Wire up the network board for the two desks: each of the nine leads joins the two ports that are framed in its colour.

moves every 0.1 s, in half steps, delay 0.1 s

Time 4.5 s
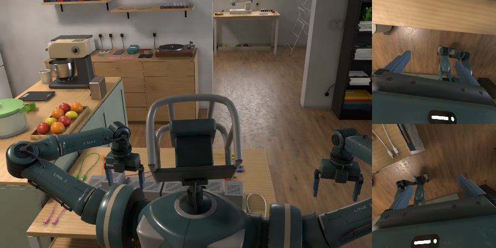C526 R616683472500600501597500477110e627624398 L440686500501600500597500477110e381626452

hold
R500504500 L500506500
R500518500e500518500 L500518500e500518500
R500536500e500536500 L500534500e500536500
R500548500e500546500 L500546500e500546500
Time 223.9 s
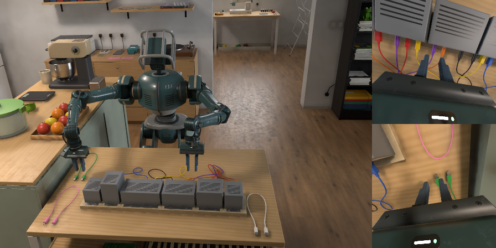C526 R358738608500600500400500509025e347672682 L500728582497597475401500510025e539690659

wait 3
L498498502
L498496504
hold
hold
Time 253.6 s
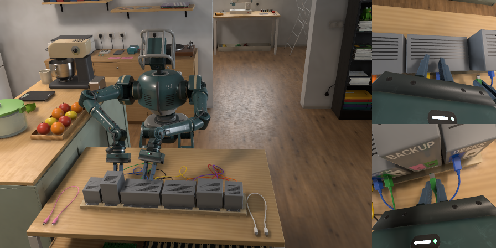C526 R407744593494586449401500511013e362669672 L448734570481579442405500531024e512697654

L500516500
hold
R500502498
hold
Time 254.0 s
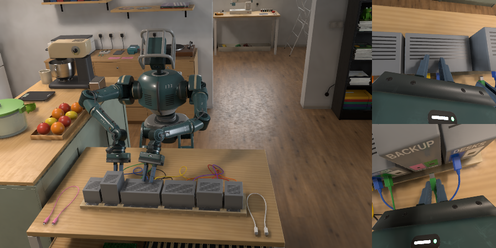C526 R407744594494586449401500511013e362669672 L448734570481578440405500531024e512698655

hold
R496502496500498500500 L500526500
R491502493500496500500 L500536500
R491504485 L500546500
R494504478 L500554500
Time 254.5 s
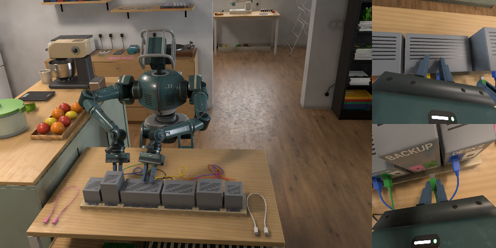C526 R406744592495585448400500509013e362670672 L448734570480577439405500531024e513698655

R498506478500500500500 L500556500
R498506478
R498506478
R498504478
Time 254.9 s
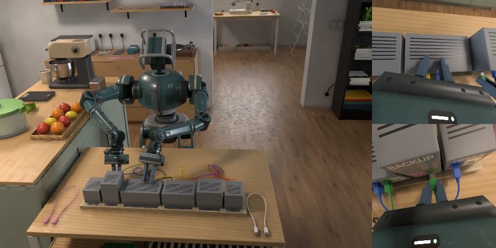C526 R406744589495585448400500509013e364671671 L448734570480576438405500531024e513699655

R496504478
R498504478
R498504476
R496502476
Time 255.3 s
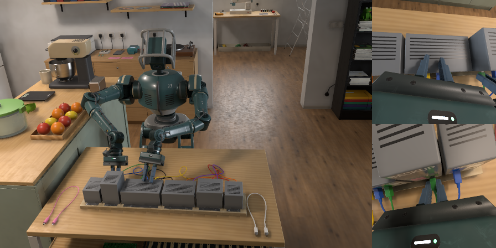C526 R405744586495586449400500510013e365673670 L448734570480576438405500531024e513699655

R496502476
hold
hold
hold
R497502490e500488502
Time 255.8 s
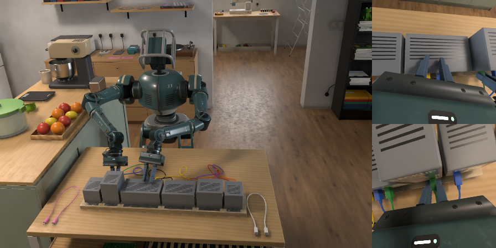C526 R405744586495586449400500509013e366673670 L448734570480576438405500531024e513699655

R500500498498500500510e496486504
R500500500498500500509
hold
hold
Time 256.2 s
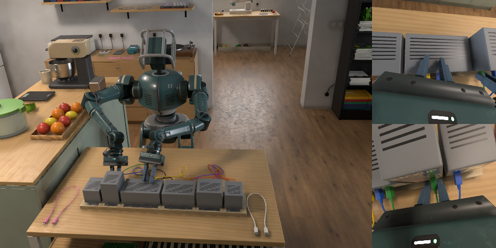C526 R405743586495585448400500509022e365671671 L448734570480576438405500531024e513699655

hold
R500500498 L500548500
R500492504 L502536502
R497480512 L502514504
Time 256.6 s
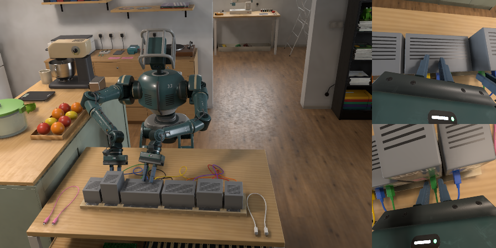C526 R405742587495585448400500509022e364670671 L448734570480576439405500531024e513699655

R490470519504496500500 L503486508e502482496
R468468521506490501500 L503452512e503466492
R442476521510482503500 L503420510
R407492518516474503500 L503422510
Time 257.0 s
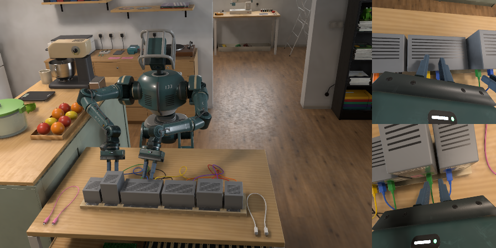C526 R398736591497587452400498502022e357667676 L448725572481578441405500531024e514693654

R385508512518468502500e443520535 L502438506
R372518509520464504500e454526530 L500458504
R370518509520460504500e466532523 L498474504
R380516508518462502500e479534512 L500488502
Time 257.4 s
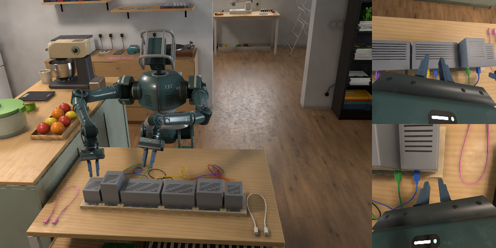C526 R373738593506594466403498477022e347672682 L449715573481579441405500531024e514688653

R396514507514468501500e492526503
R430510504510478501500
R458506501506486501500
R480504502
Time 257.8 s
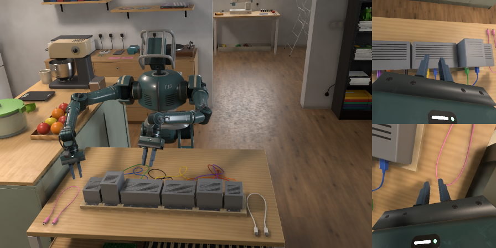C526 R356740595511596476408500460022e346677682 L449714573481579441405500531024e514688653

R492502501
hold
hold
R502510498
R502522496
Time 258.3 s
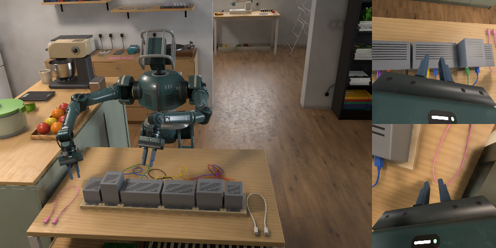C526 R355740595511597476408500460022e346677682 L449714573481579441405500531024e514688653

R501538494
R503546492
R503548490
R503544490
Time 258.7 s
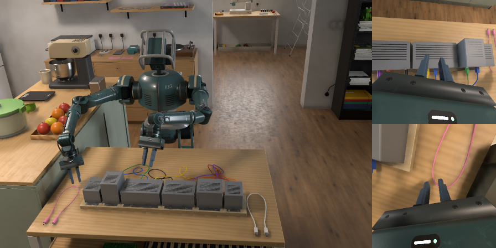C526 R356748593511597476409500460022e349682680 L449714573481579441405500531024e514688653

R503534492
R502522496
R502510498
hold
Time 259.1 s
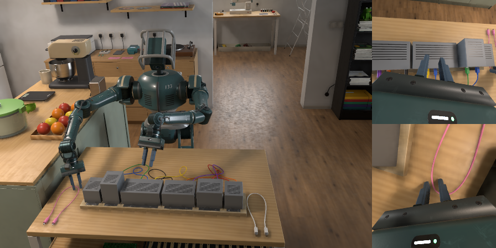C526 R356754592511597476409500460022e351686678 L449714573481579441405500531024e514688653

R500504500500500500497
R500504500500500500478
R502504500
hold
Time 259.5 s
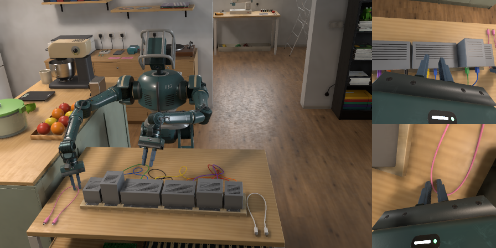C526 R356754591510596476408500460006e351686678 L449714573481579441405500531024e514688653

hold
hold
hold
R503502510502504500500
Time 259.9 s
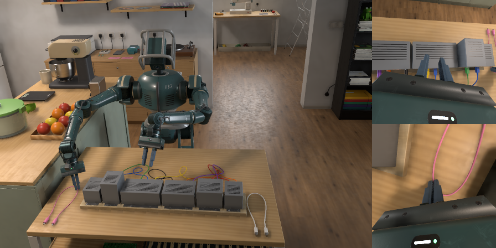C526 R356754591510597476408500460002e351686678 L449714573481579441405500531024e514688653

R506500526504510500500
R506498550506518501500e460468531 Le500500500
R508496572508528501500
R513492589510536501500
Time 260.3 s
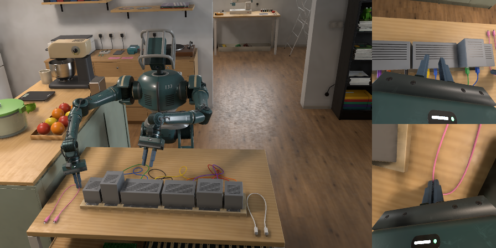C526 R357754599507597478405500469002e343680685 L449714573481579441405500531024e514688653

R516492599510540501500
R519492603512542501500e458466556
R523494604514542501500e466472551
R529494604516540499500e472482545
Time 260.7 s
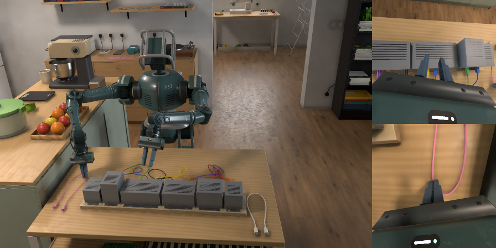C526 R361753620501599483400500498002e334673696 L449714573481579441405500531024e514688653

R533496604516540499500e472502545
R536498599516540497500
R540500595514540497500
R551498586514538497500
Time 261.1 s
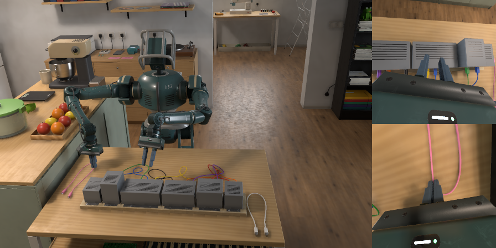C526 R368753641499600493404501527002e329674705 L449714573481579441405500531024e514688653

R565500577512534497500
R578502564512530495500
R587504553510528495500e517492468
R594504548508528495500e526490456
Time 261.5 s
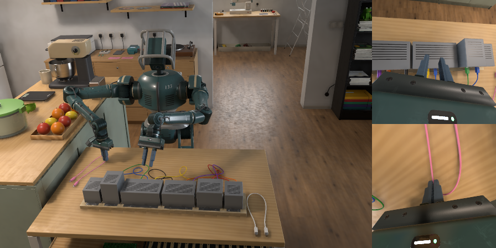C526 R382753657501600501413500550002e330673703 L449714573481579441405500531024e514688653

R594504546508528495500e528494453
R586504543508524495500
R573504536508520495500
R552502526504516496500
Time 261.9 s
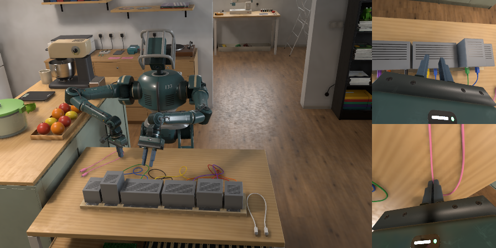C526 R401754666504600505424500565002e336673693 L449714573481579441405500531024e514688653

R533500515502510498500
R515500507
hold
hold
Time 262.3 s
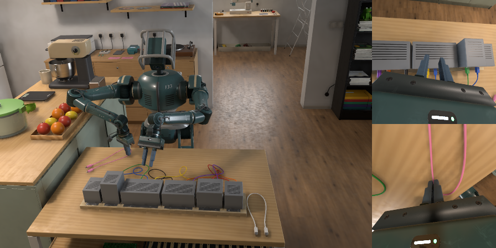C526 R407755669506600506428500569002e338673691 L449714573481579441405500531024e514688653

hold
R500500500
hold
R500500500500500500520
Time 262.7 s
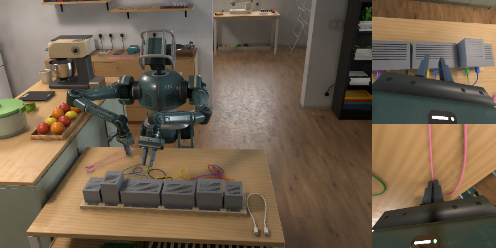C526 R407755669506600506428500569002e338673691 L449714573481579441405500531024e514688653

hold
hold
hold
hold
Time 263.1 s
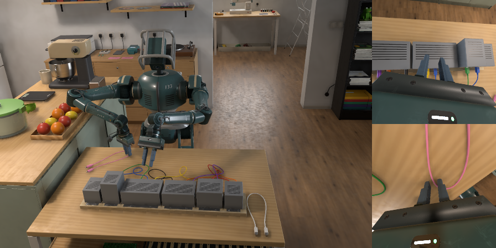C526 R407755669506600506428500569022e338673691 L449714573481579441405500531024e514688653

R500494500
R498488498
R496476494
R489466491498500502503
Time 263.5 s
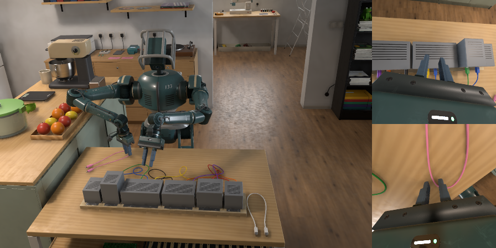C526 R407753669506600506428500569022e338672692 L449714573481579441405500531024e514688653

R472460476491500507500
R451462462485498513500e486472525
R427470444478496520500e488472527
R410478429472496526500e482484530
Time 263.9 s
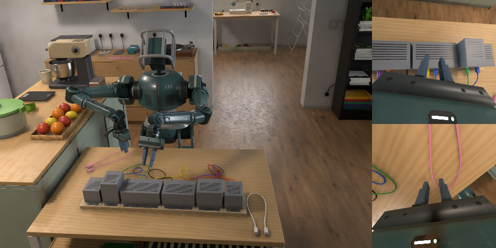C526 R399745663499600498427500569025e335667697 L449714573481579441405500531024e514688653

R397482420468498529500e482496530
R395486418468498531500e482498528
R404488426470496529500e486502523
R420488436476496524500e489502517
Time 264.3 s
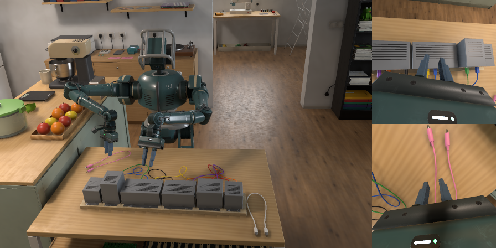C526 R378741646479595476426500567025e331667703 L449715573481579441405500531024e514688653

R444490456481498518500e493506511
R466494473489500511500e495508506
R483498487494500504500e496510504
R494500495e494514504
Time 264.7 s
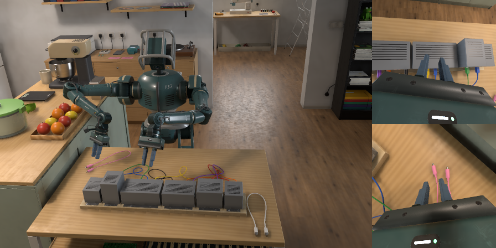C526 R367739638469589466425500566025e330668705 L449714573481579441405500531024e514688653

hold
hold
hold
R496510498500498502500
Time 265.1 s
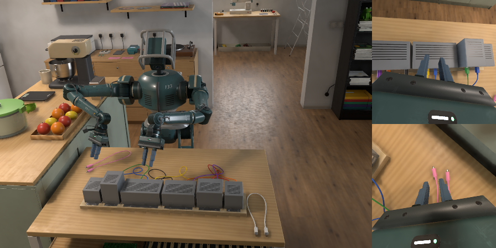C526 R367739637469589465425500566025e329669705 L449714573481579441405500531024e514688653

R491522493
R485540487500498500500
R480552482
R480552482500498500500
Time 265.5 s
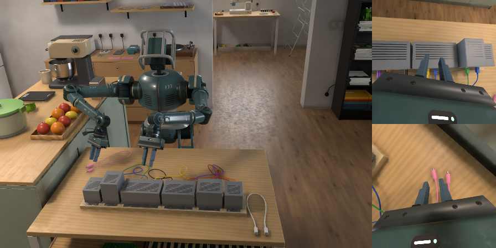C526 R365745635469588465424500565025e330672704 L449714573481579441405500531024e514688653

R485546483
R489532487
R493520493
R498508496
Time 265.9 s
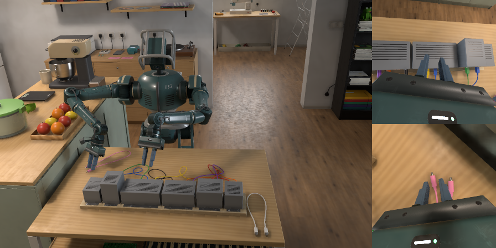C526 R361753632469588464423499564025e330675702 L449714573481579441405500531024e514688653

hold
hold
R500500500500500500475
hold
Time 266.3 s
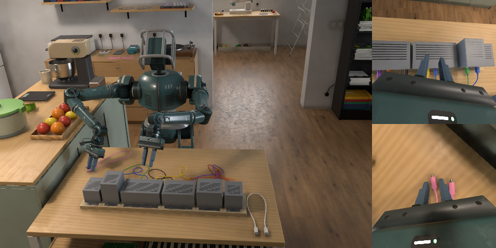C526 R361754632470588464423499564020e330676702 L449714573481579441405500531024e514688653

hold
hold
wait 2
R502492502 L502504498500496500500
R502484504 L506508498500492500500
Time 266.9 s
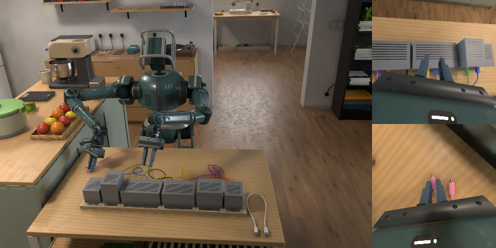C526 R361754632470588464423499564011e330675702 L449714573481579441405500531024e514688653

R504470506e497484508 L512516495500484500500
R506458505e497476510 L517524493500476500500
R514446505500498500500 L521532490500470500500
R522442500500496500500 L523536488500466500500
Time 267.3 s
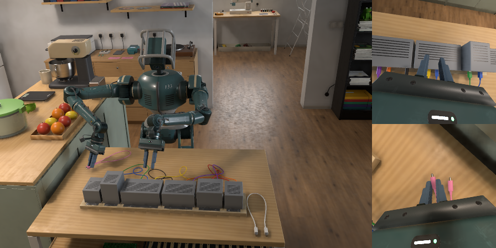C526 R363747633470588464423500564011e330672704 L452718572489579439401500517024e513690653

R539450485502490500500 L523538490500466500500
R559464467504482498500 L521540492500470500500
R582478445504474498500 L517542493500478500500
R598488430504468498500e562482423 L510544495500486500500
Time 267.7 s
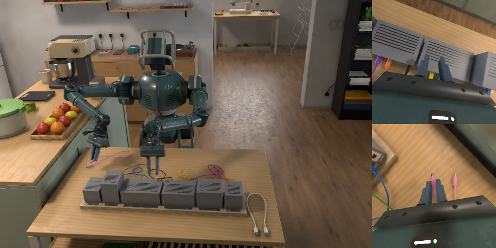C526 R373737629474589463417499556011e335668696 L456727570504579438400500494024e509693654

R606492421504464498500e570486422 L504542498
R608492419502462496500e572496428 L502536498500498500500
R608496421502464496500e575504434 L502526500
R604498421500464498500e579508437 L500518500
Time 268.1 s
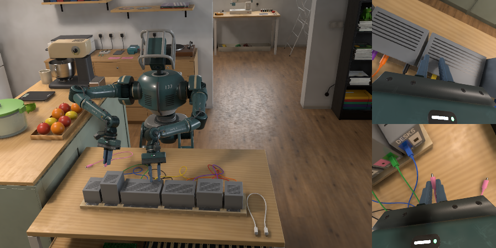C526 R395735612485591460406499533011e351666680 L457734569507578438401500490025e508696654

R590508424500470498500 L500520500
R569518432500476498500
R542528444500484498500
R519530458498492498500 L500520500504500502500
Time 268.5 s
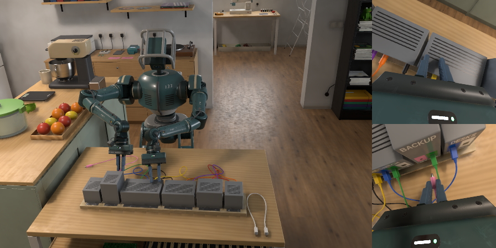C526 R413737597494591459401499513011e365671671 L457734569507578437401501490025e508696654

R504524474
R499518484
hold
R500506496
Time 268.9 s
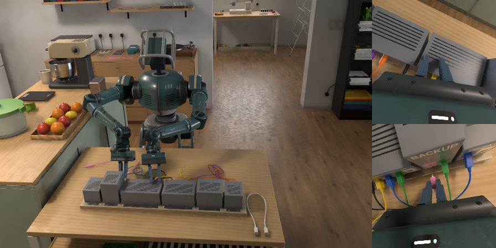C526 R414741593496591458401500511011e367674669 L457734569507578437401500489025e508696654

hold
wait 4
R498502496
hold
hold
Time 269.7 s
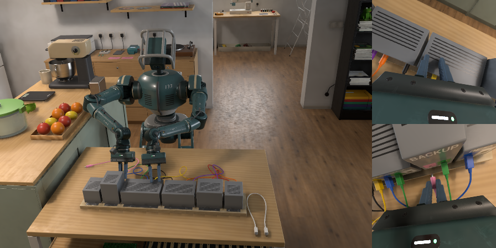C526 R414741592496591458401500511011e367674669 L457734569507578437401501489025e508696654

hold
R499504488500498502500 L500526500
R496506478500496502500 L500532500
R498506476
R496506478 L500534500
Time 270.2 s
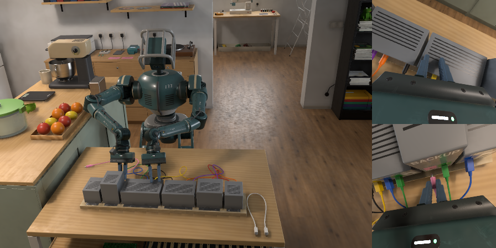C526 R414742590495591458400499509011e369676668 L457734569507577437401501489025e508696654

R498504478
R498502480
R498502478
R496502476
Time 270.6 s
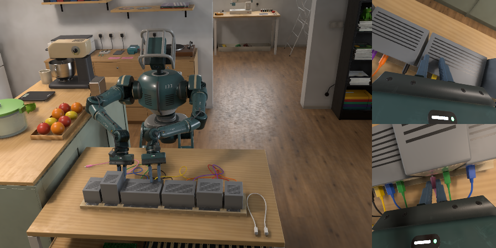C526 R413742587496591459400499509011e371677667 L457734569507577437401501489025e508696654

R494502478
hold
hold
R497502492
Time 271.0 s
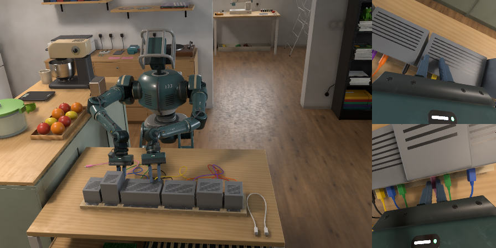C526 R413742586496591459400499509011e372677667 L457734569507577436401501489025e508696654

R500502498496500500511
hold
R500502498
hold
